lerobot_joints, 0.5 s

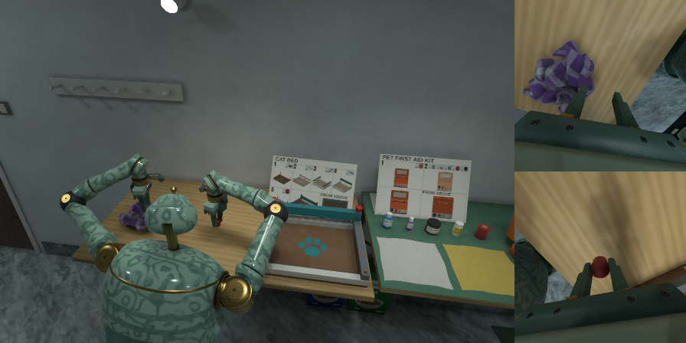R joints 138 13 -87 93 -106 119 -38, 505 -3 937, 0 0 -100, 99 -17 0, 29. L joints 157 66 -100 114 -116 143 -74, 454 319 977, -1 0 -100, -94 -34 1, 46. Torso joints 95. Base. Camera -469 -526 1834, 81 28 -51, 33 -94 0
{"right_j1.pos": 138.0, "right_j2.pos": 12.9, "right_j3.pos": -87.2, "right_j4.pos": 93.4, "right_j5.pos": -105.5, "right_j6.pos": 118.8, "right_j7.pos": -38.1, "right_grip.pos": 27, "left_j1.pos": 157.5, "left_j2.pos": 65.7, "left_j3.pos": -99.9, "left_j4.pos": 114.4, "left_j5.pos": -115.8, "left_j6.pos": 143.0, "left_j7.pos": -73.8, "left_grip.pos": 42, "t1.pos": 94.9, "forward.pos": 0.0, "left.pos": 0.0, "turn_left.pos": 0.0}

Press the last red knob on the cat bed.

{"right_j1.pos": 141.3, "right_j2.pos": 33.9, "right_j3.pos": -89.9, "right_j4.pos": 106.3, "right_j5.pos": -105.3, "right_j6.pos": 122.3, "right_j7.pos": -40.4, "right_grip.pos": 0, "left_j1.pos": 157.5, "left_j2.pos": 65.6, "left_j3.pos": -99.9, "left_j4.pos": 114.4, "left_j5.pos": -115.8, "left_j6.pos": 143.0, "left_j7.pos": -73.8, "left_grip.pos": 42, "t1.pos": 94.8, "forward.pos": -0.1, "left.pos": 0.2, "turn_left.pos": 0.0}
